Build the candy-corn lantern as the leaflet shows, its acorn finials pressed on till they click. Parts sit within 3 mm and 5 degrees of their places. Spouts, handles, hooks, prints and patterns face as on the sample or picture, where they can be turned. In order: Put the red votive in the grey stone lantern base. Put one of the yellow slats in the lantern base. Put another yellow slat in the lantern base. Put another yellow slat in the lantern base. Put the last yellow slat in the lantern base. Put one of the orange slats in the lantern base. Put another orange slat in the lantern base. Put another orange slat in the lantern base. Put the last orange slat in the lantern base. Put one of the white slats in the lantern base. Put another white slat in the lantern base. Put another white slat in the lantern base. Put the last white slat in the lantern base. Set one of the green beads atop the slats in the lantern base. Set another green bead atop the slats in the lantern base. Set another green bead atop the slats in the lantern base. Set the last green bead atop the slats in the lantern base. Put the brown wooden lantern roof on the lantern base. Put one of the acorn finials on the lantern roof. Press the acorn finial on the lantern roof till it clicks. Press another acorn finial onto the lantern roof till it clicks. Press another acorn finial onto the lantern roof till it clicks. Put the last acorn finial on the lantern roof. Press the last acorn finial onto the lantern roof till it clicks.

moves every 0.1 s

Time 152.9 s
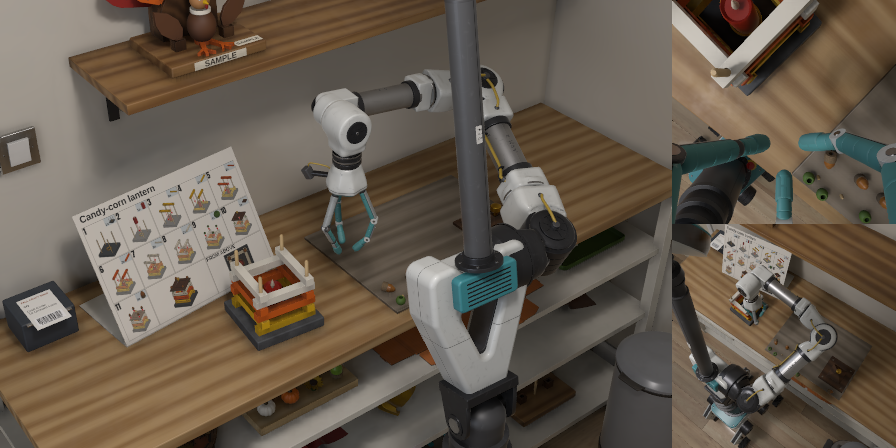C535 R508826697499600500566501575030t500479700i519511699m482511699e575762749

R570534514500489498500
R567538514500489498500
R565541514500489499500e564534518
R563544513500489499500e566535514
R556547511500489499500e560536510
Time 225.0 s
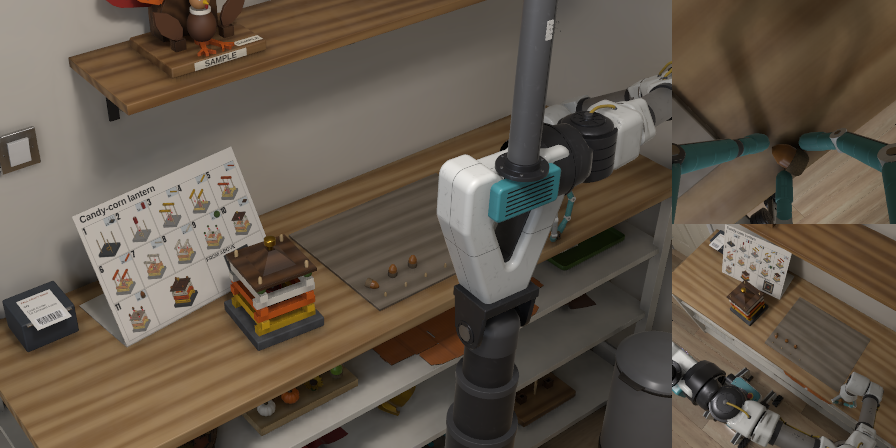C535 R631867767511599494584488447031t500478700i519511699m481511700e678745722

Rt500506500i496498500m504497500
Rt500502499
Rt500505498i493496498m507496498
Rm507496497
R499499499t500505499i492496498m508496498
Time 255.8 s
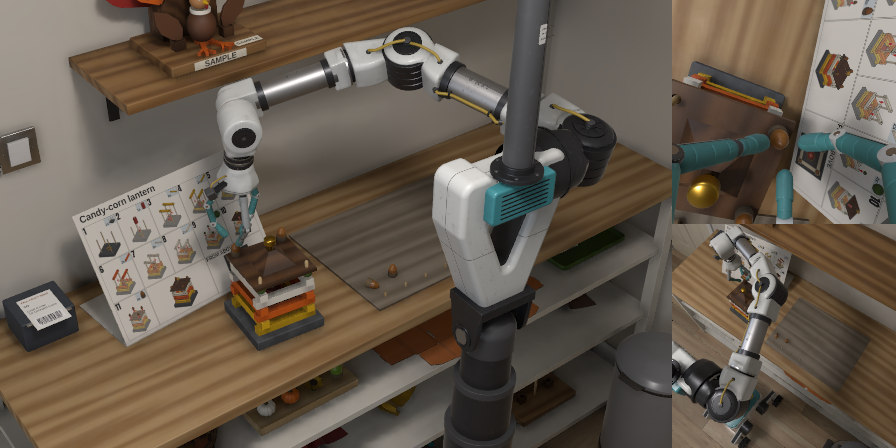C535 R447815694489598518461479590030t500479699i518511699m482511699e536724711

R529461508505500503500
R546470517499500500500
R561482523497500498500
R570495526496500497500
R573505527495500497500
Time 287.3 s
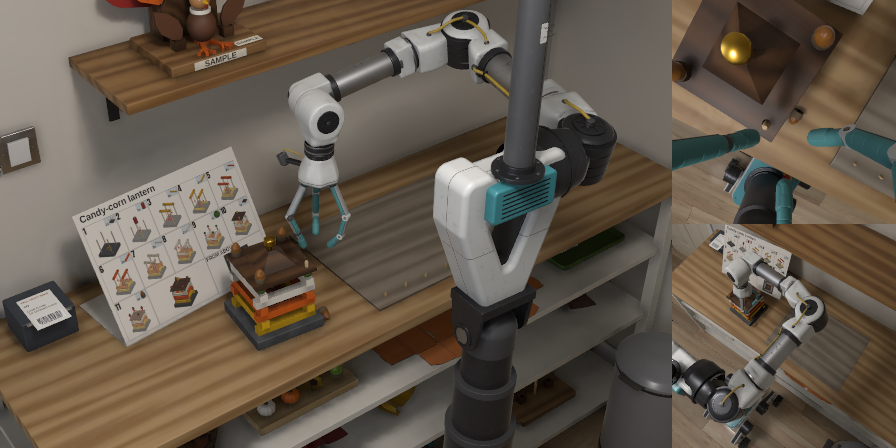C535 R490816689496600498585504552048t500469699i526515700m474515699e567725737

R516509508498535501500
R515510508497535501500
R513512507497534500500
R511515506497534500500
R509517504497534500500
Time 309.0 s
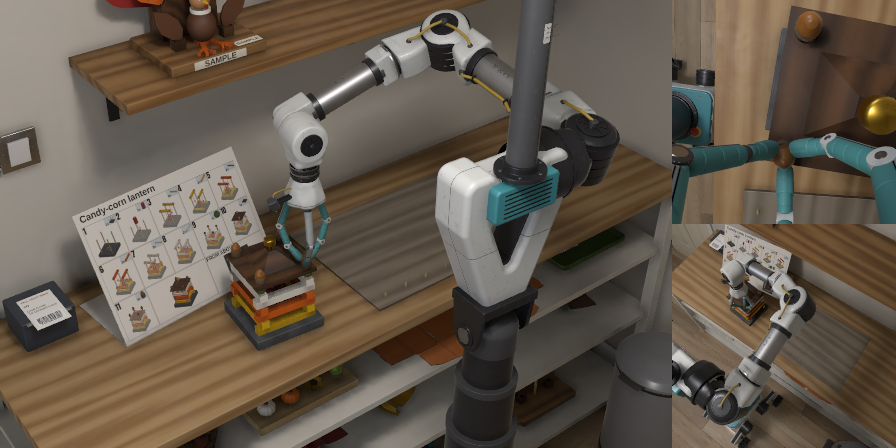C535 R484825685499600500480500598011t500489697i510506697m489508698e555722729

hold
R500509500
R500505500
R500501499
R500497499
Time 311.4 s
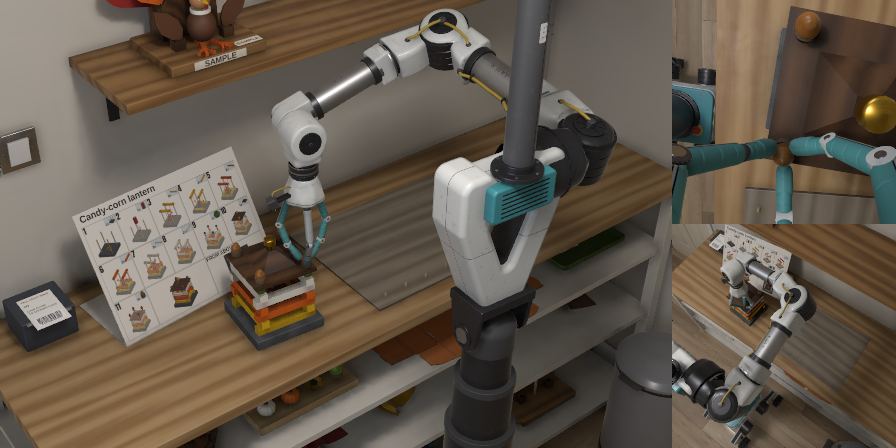C535 R484824685500600500480500598016t500486698i512506699m487508699e555722729

Rt500499499i501501499m499501499
Rt500498499i501501499m498501499
Rt500497500i503502500m497502500
Ri502501500m498501500
Rt500498501i504502501m498501501
Rt500497501i503502501
Rt500497501i503502501m498501501
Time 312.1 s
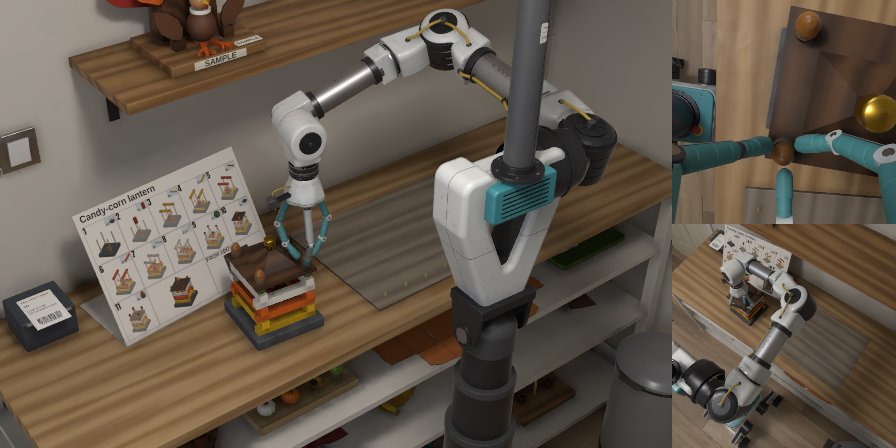C535 R484824685500600500480500598024t500482698i516508699m483510699e555722729

hold
R500493498t500493501i506504500m494503500
R500482498t500488501i510506500m490505500e503488499
R500469499t500484500i514508500m486508500
R500461499t500483500i515509500m485508500
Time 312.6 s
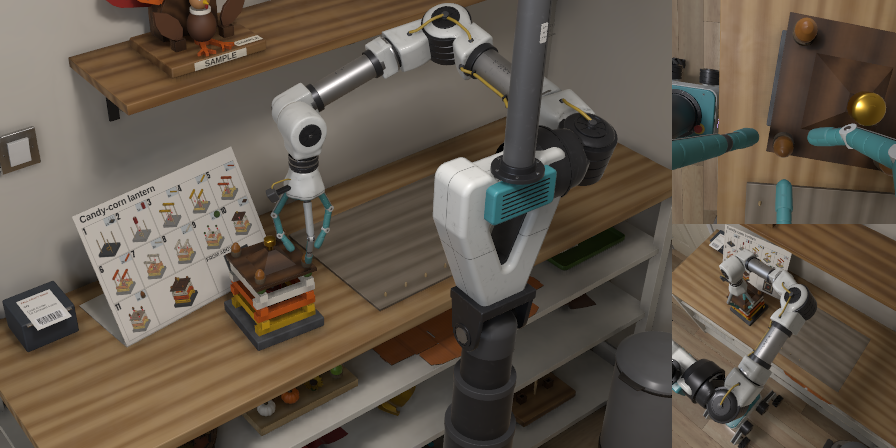C535 R484820685500600500480500598050t500468700i527515699m473516700e556719729

R501457499t500488500i511507500m489506500
R502455500
R507457503
R515462508
R524471513
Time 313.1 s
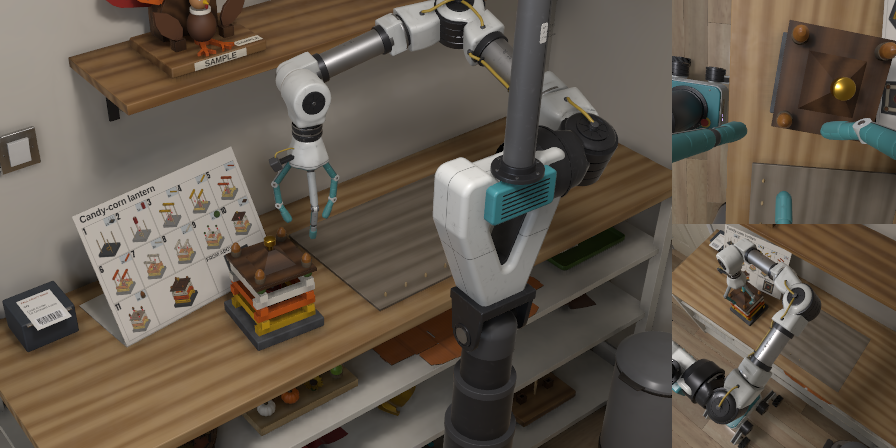C535 R487802687500600500480500598075t500456700i538522699m462522700e561710729

R531481518
R535489521e538492517
R537494522e540494517
R536501521
R533511519
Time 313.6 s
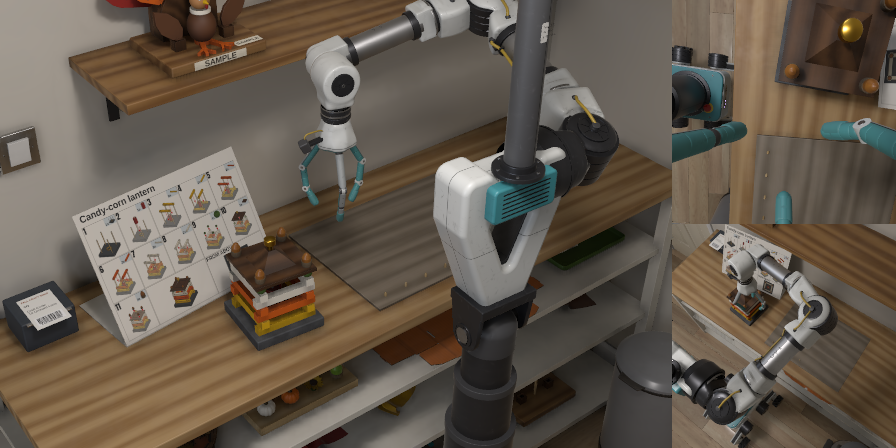C535 R501799696500600500480500598075t500456700i538522699m462522700e576707736

R525518514
R516522508
R508519503
hold
hold
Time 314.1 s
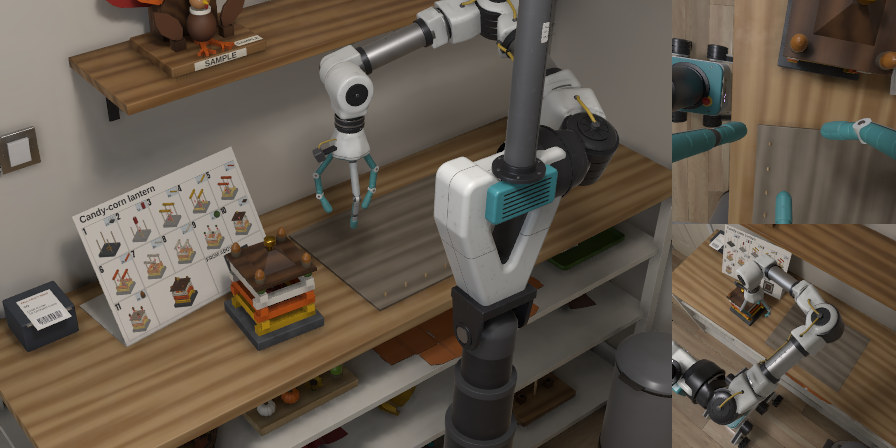C535 R506806700500600500480500598075t500456700i538522699m462522700e582710740

hold
hold
hold
hold
hold
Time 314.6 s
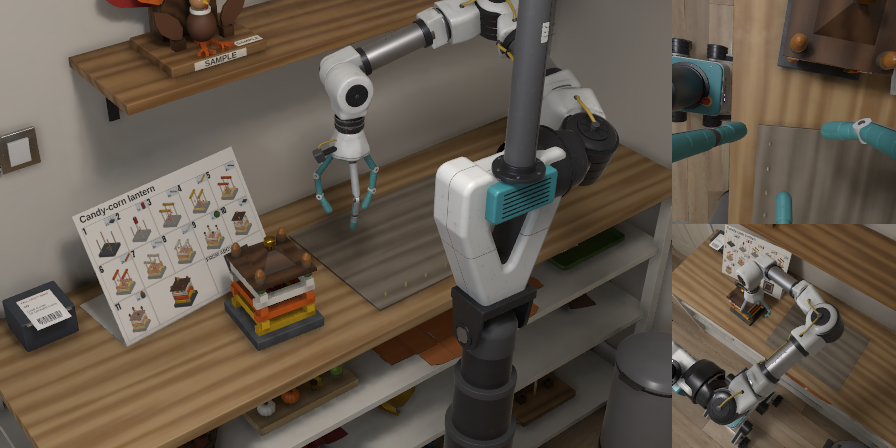C535 R506806700500600500480500598075t500456700i538522699m462522700e582711740

hold
hold
hold
hold
hold
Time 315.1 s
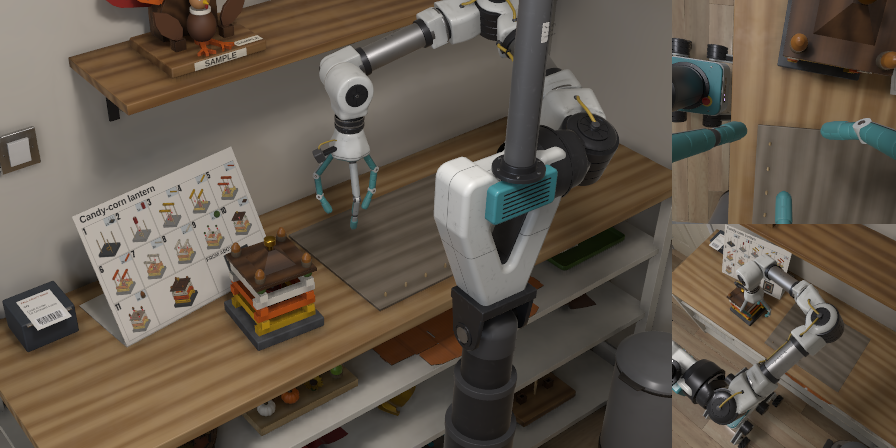C535 R506806700500600500480500598075t500456700i538522699m462522700e582711740

done
